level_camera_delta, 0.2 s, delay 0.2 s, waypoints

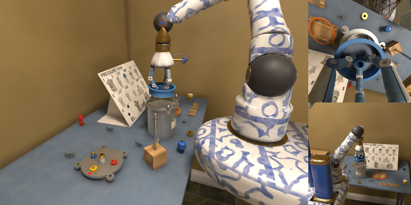R 33 225 723, 0 100 0, -48 0 -88, 20, tips 0 -18 146, 15 9 146, -16 9 146. Base. Camera 453, 0 38 93, 100 0 0

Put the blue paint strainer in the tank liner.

R503561501498501500485t500515492i482488489m516491491 B500501500
